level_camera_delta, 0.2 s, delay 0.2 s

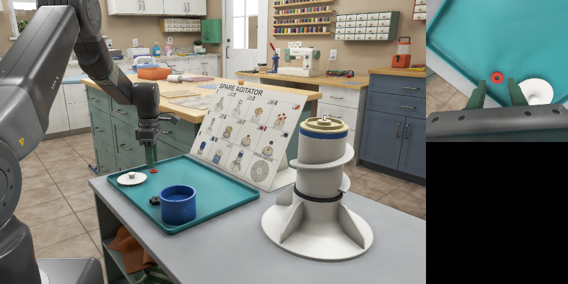R -210 394 1010, 0 100 0, -6 0 -100, 39. Base. Camera 437, -1 31 95, 100 2 0

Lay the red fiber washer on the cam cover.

R501524500 B500500500
